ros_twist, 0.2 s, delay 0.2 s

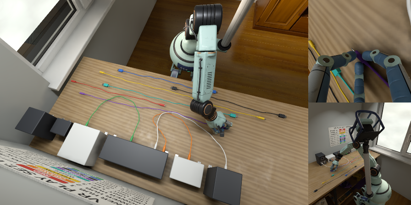R 474 285 797, -4 63 -77, 3 -77 -63, 14, tips 0 -16 146, 13 7 146, -13 6 146. Base. Camera 795 49 1649, -38 -18 -91, -31 95 -6

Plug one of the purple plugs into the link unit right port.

twist: {linear: {x: 0.000, y: 0.000, z: 0.000}, angular: {x: 0.00, y: 0.00, z: 0.00}}
gripper: {position: 0.000}
thumb: {thumb_x: 0.000, thumb_y: 0.038, thumb_z: -0.028}
index: {index_x: -0.049, index_y: -0.027, index_z: -0.048}
middle: {middle_x: 0.052, middle_y: -0.032, middle_z: -0.049}
cmd_vel: {linear: {x: 0.000, y: 0.000}, angular: {z: 0.00}}
